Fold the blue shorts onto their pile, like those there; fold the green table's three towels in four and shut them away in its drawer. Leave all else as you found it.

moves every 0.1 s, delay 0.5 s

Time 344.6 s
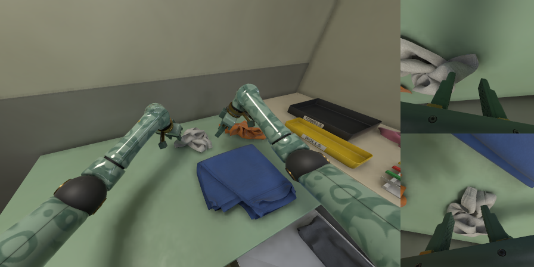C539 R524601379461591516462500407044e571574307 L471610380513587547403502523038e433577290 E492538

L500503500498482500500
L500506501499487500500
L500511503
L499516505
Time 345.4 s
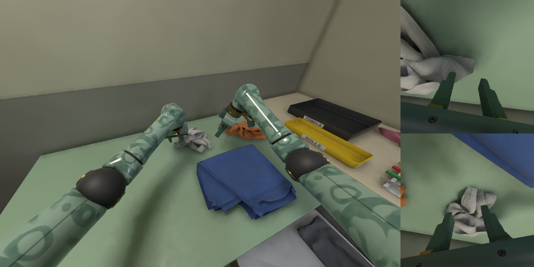C539 R523601379461591516462500407044e570574307 L471614380488590542404500474038e445573292 E492538

L500508500
hold
L500501499
hold
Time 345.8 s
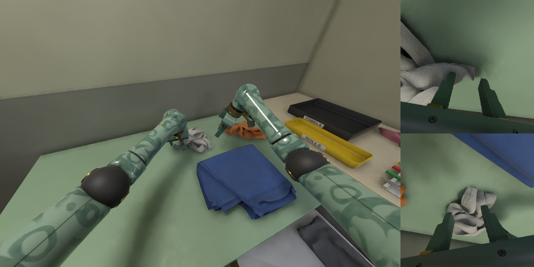C539 R523601379461591516462500407044e570574307 L471621382488590542403500474038e448572292 E492538

hold
hold
hold
L500500499500500500496
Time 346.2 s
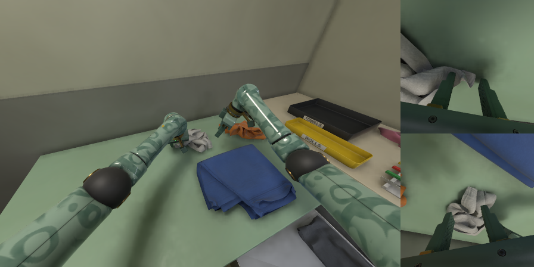C539 R523601379461591516462500407044e570574307 L471624382489590543403500474038e449572292 E492538

hold
L500500500500500500496
L500500500500500500497
hold
L499500499500500500496
hold
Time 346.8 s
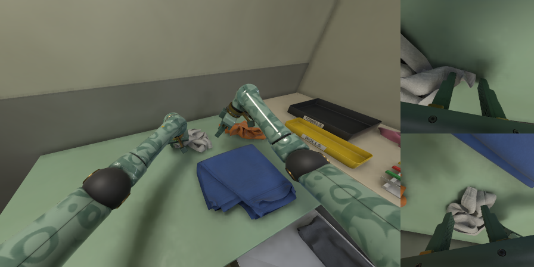C539 R523601379461591516462500407044e571574307 L471624382489590543403500474035e449572292 E492538

L500500499500500501497
hold
L500500500500500500500
L500501500500500500496
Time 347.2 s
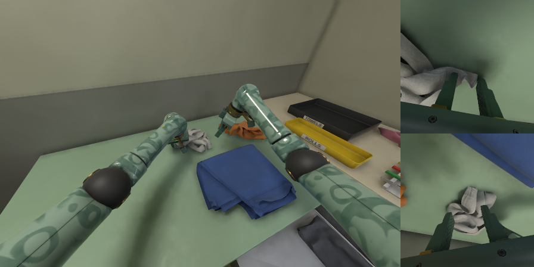C539 R523601379461591516462500407044e571574307 L471624382489590543403500474028e449572292 E492538

hold
L500500499500500500497
hold
hold
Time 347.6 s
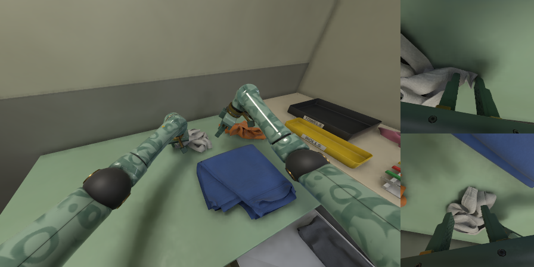C539 R523601379461591516462500407044e570574307 L471624382488590543403500474025e449572292 E492538

L499501500500500500496
hold
L499501499500500500497
hold
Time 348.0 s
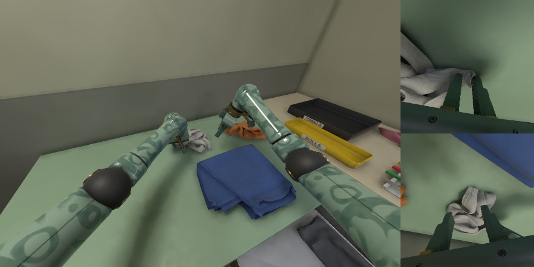C539 R523601379461591516462500407044e570574307 L471624382489590543403500474018e449572292 E492538

hold
L500501500499500500497
hold
L500501499500500501497
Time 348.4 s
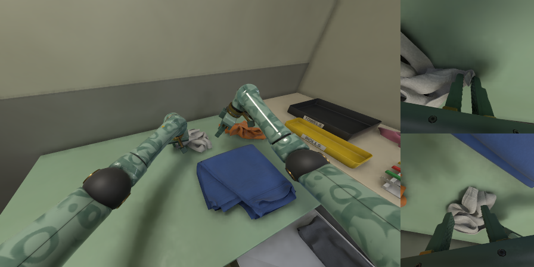C539 R523601379461591516462500407044e570574307 L471624382489590543403500474011e449573292 E492538

hold
L499501500500500500505
L499501500500500500497
L500501499500500500497
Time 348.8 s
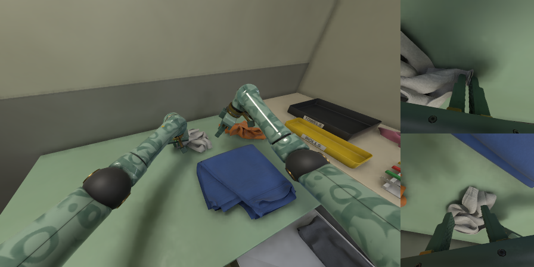C539 R523601379461591516462500407044e571574307 L471624382489590542403500474007e449572292 E492538

hold
hold
hold
hold
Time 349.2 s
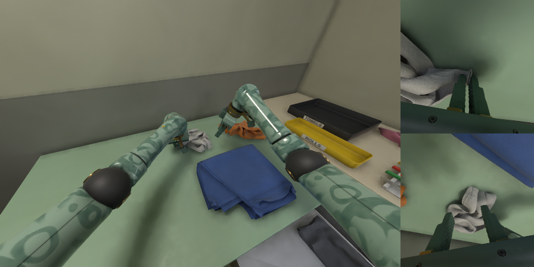C539 R523601379461591516462500407044e571574307 L471624382489590543403500474003e449572292 E492538

L499493497
L498485495
L497479494
L497479493
L497479493
L498479493
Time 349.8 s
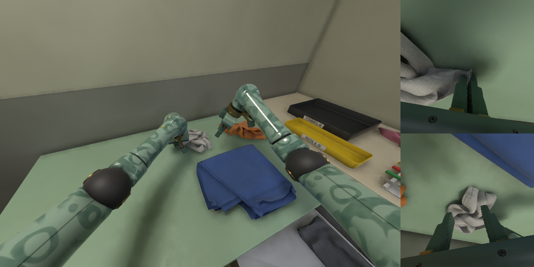C539 R523601379461591516462500407044e571574307 L471624382488590543403500474003e449572292 E492538

L498479494
L498481494
L499488496
hold
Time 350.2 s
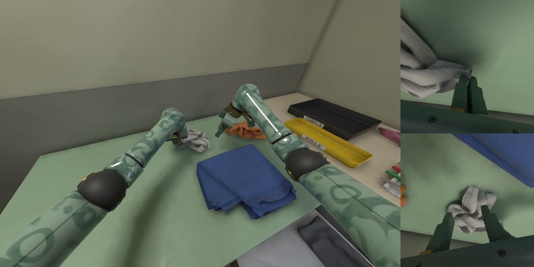C539 R523601379461591516462500407044e571574307 L470615379489590543403500474003e444575291 E492538

hold
L500499500
hold
L500499499
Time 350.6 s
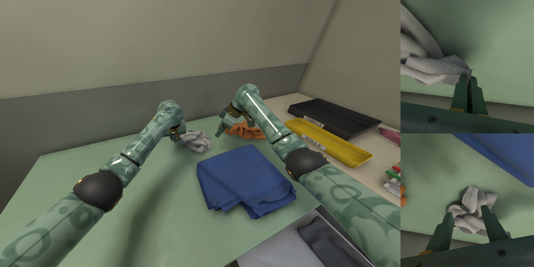C539 R523601379461591516462500407044e571574307 L469607377489590543403500474003e443575291 E492538

hold
R500495497501500501500 L500494499501502500500
R502486491502500504500 L498480497502507500500e488500500
R503477486502500506503 L496468495503511500500
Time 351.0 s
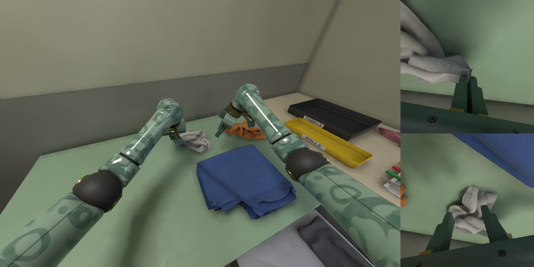C539 R523601379461591516462500407044e571574307 L469607377488590543403500474003e443575291 E492538

R503474484502500507500 L495464494504512500500
R503475483502500507500 L495465494504513500500
R502478483502500507500 L496466494504513500500
R502479483502500507500 L495465493504513500500
R501482483502500506500 L495466492503513500500
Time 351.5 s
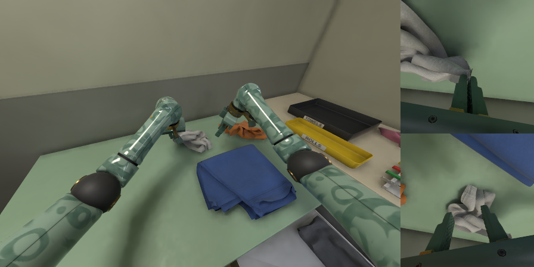C539 R524597377458589518462500407045e575575305 L468602376491589545402500480003e439575291 E492538

R500484484503500507503e511508492 L495466492504513500500
R500488484503499507500e509511491 L495467492504513500500
R500492484502499507500 L494468492504512500500
R499495484501500506500 L494468491503513499500
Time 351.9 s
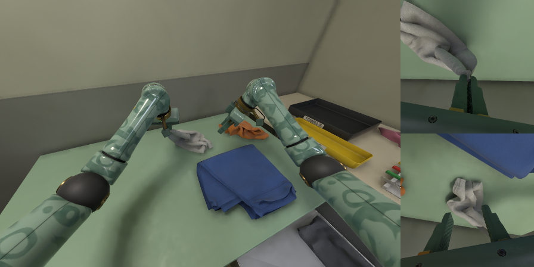C539 R525587370449584521462500408047e583577302 L466587374501586552400501499003e433575291 E492538

R498496484501500505500 L494468491502513499500
R498496484502500505500 L493469490502513499500
R497497484502500505500 L494470489502513498500
R497498483502500505500 L493469488502513498500
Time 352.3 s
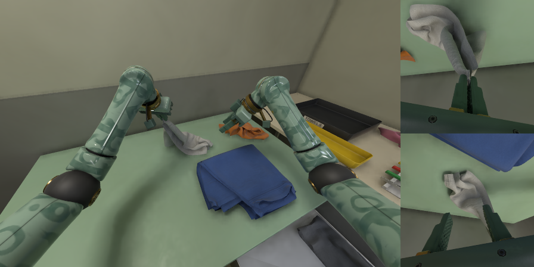C539 R525581364443578524462501408050e586580300 L464574371510583555401501516003e430573291 E492538

R496498483502500505500 L493469487502513498500
R495498484502499505500 L493471487502513498500
R495498484502499505500e500513489 L493471487503514498500
R494498483501500505500 L492472486503513498500
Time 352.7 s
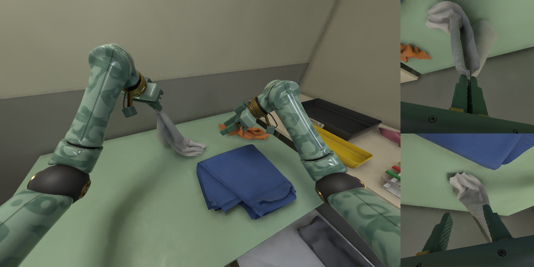C539 R524579357436572527462500408050e591585294 L461559367523580556407501537003e424567292 E492538

R493498483501500505500 L492471485502513498500
R493498483502500505500 L492471484502513498500
R492498483502500505500 L492473484502513499500
R491499483502500505500 L492473483502514498500
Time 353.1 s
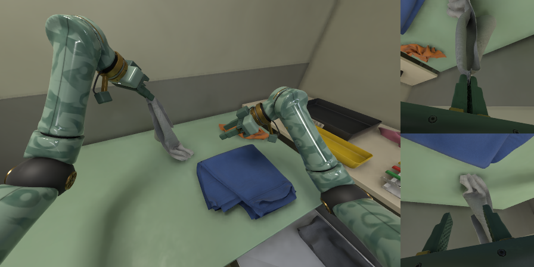C539 R523579351431567529462500408050e593589290 L458548362534578553415502552003e419562292 E492538

R491499483502500505500 L492473483502513498500e483479494
R491499483502499505500 L491473482503513498500
R492499485502499504500 L492477484502511499500
R495499492501500503500 L496488491501507499500
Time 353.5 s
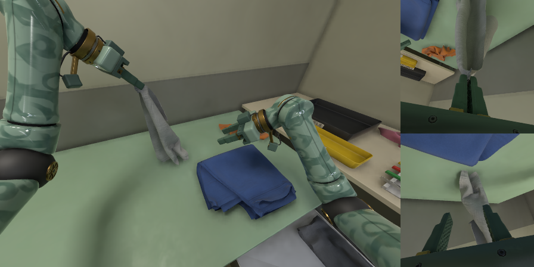C539 R519578343426560531462500408050e593595284 L455535355547574547428502569003e412553292 E492538

hold
hold
L500499499
hold
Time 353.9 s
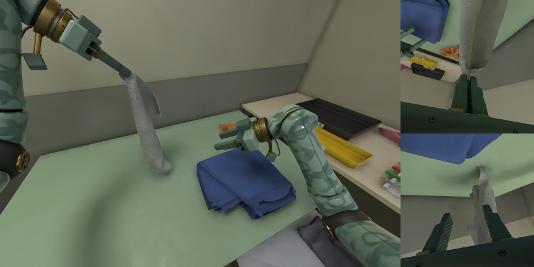C539 R516578336422554532462500407050e592600280 L451524348558571540443500582003e405544289 E492538

hold
hold
hold
hold
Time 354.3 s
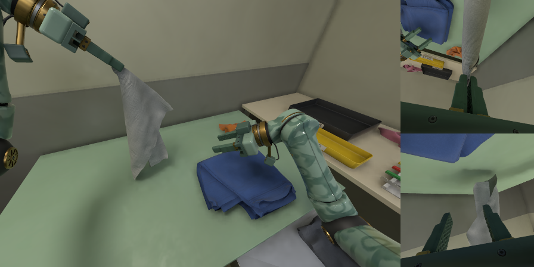C539 R515578335421552532462500408050e591601279 L450522347559571538446500584003e405544289 E492538

hold
hold
hold
hold
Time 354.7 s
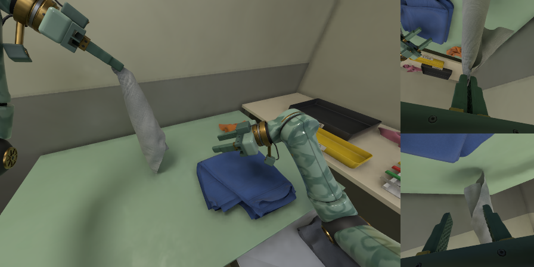C539 R515578335421552532462500408050e591601279 L450522347559571538446500584003e405544289 E492538

hold
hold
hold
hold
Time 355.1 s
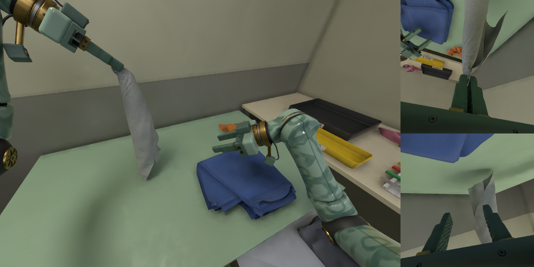C539 R515578335421552532462500408050e591601279 L450522347559571538446500584003e405544289 E492538

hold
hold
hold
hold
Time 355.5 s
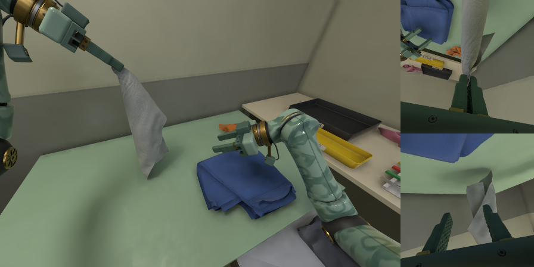C539 R515578335421552532462500408050e591601279 L450522347559571538446500584003e405544289 E492538

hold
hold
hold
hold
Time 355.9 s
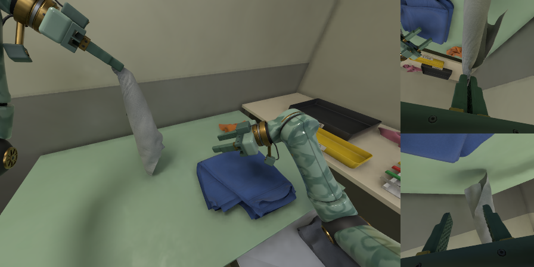C539 R515578335421552532462500408050e591601279 L450522347559571538446500584003e405544289 E492538

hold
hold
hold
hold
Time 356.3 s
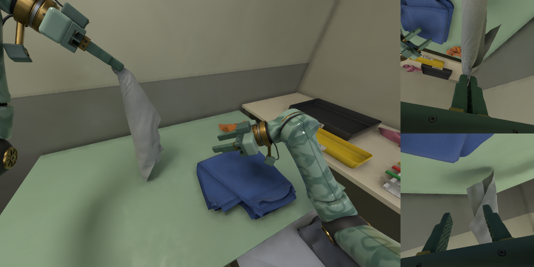C539 R515578335421552532462500408050e591601279 L450522347559571538446500584003e405544289 E492538

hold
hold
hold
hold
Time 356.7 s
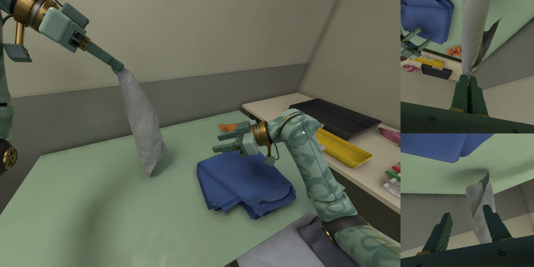C539 R515578335421552532462500408050e591601279 L450522347559571538446500584003e405544289 E492538

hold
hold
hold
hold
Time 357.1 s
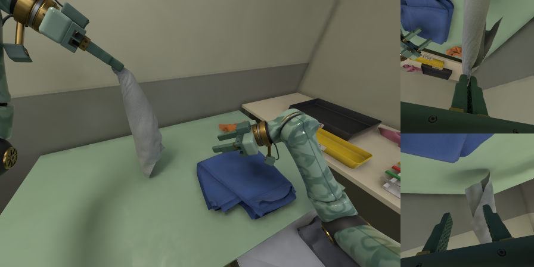C539 R515578335421552532462500408050e591601279 L450522347559571538446500584003e405544289 E492538

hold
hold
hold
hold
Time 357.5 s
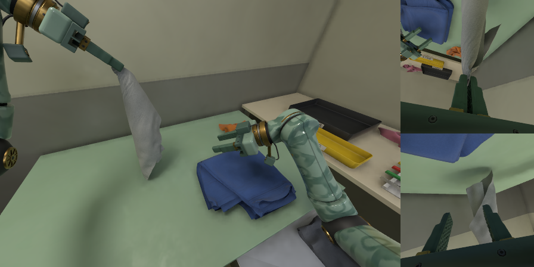C539 R515578335421552532462500408050e591601279 L450522347559571538446500584003e405544289 E492538

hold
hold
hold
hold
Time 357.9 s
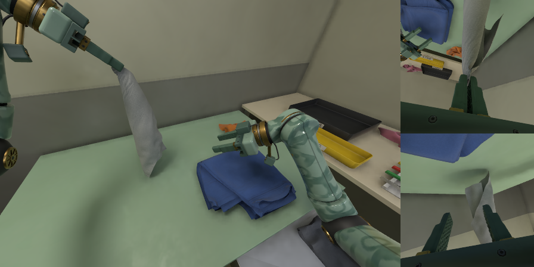C539 R515578335421552532462500408050e591601279 L450522347559571538446500584003e405544289 E492538

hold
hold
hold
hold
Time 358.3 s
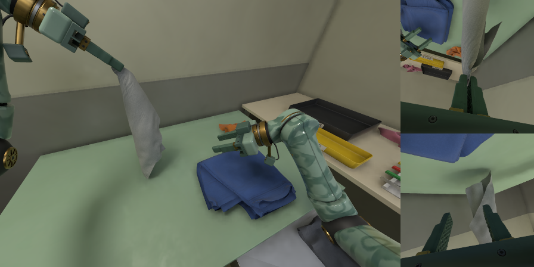C539 R515578335421552532462500408050e591601279 L450522347559571538446500584003e405544289 E492538

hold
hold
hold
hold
